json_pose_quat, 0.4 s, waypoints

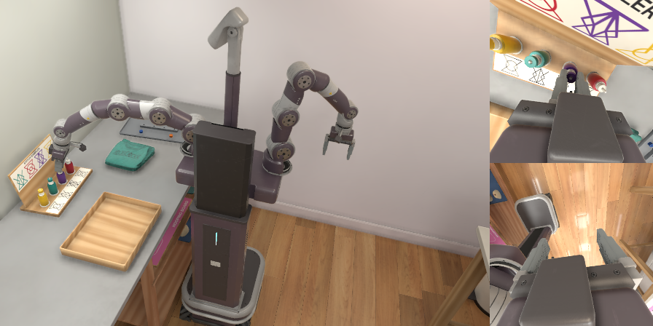R 168 -426 280, 0 0 -100, 0 -100 0, 94. L -115 774 107, -8 26 -96, 96 29 0, 19. Base. Camera -1285 -294 1316, 76 14 -63, 24 -97 7
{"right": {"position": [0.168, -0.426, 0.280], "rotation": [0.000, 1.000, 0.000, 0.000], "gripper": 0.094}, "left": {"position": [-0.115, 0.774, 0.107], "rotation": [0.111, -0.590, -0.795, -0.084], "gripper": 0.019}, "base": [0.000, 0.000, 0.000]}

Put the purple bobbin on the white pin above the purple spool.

{"left": {"rotation": [0.113, -0.594, -0.793, -0.081], "gripper": 0.032}}
